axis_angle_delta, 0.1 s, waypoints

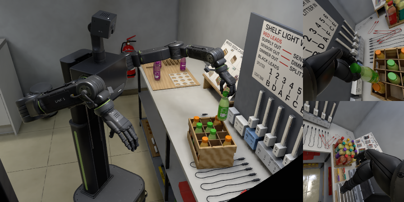R 500 -445 1250, 0 1 -100, 100 -1 0, 81, tips 13 -10 103, 18 89 104, 3 90 105, -11 90 102, -24 88 86. L 682 209 1141, 0 0 -100, -97 26 0, 24, tips 12 -19 105, 20 -55 105, 5 -56 105, -8 -35 47, -18 -35 43. Base. Camera 902 -977 1806, -41 75 -52, 88 48 -1

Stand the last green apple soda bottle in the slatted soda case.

right position: -0.1 0.1 0.1; rotation: -0.60 -0.16 0.78 0.5
left position: -0.1 0.1 0.1; rotation: -0.28 -0.41 0.87 0.2; gripper: 0.9; thumb: 0.1 -1.5 -0.4; index: -0.1 0.7 -0.2; middle: 0.0 0.6 -0.2; ring: 0.0 0.1 0.0; little: 0.0 0.1 0.1
base: 1.4 -1.7 -3.8
